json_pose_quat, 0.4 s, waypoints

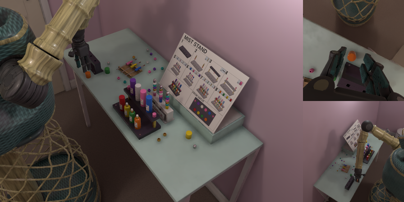R 425 198 867, 0 -1 -100, -18 98 -1, 48. Base. Camera 25 -1104 1901, 39 59 -71, 83 -55 0
{"arm": {"position": [0.425, 0.198, 0.867], "rotation": [0.001, 0.092, -0.996, 0.005], "gripper": 0.048}, "base": [0.000, 0.000, 0.000]}

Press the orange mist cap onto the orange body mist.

{"arm": {"position": [0.425, 0.199, 0.862], "rotation": [-0.001, 0.093, -0.996, 0.002]}}
